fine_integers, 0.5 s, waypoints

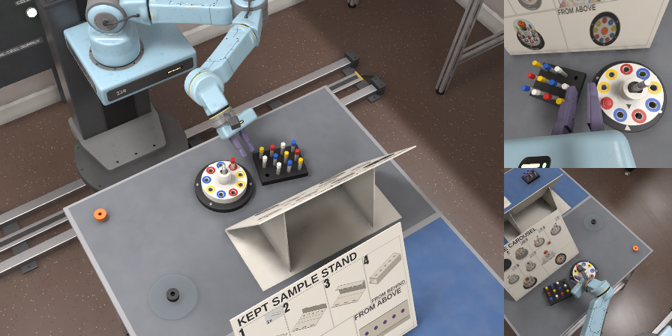R 647 101 102, 79 14 -60, 18 -98 0, 16. Camera 1476 -425 1445, -47 32 -82, 52 85 3
64726,10141,10167,-27275,-2404,-13623,1636

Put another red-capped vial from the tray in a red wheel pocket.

68983,23225,9362,-26258,-4928,-13154,1637
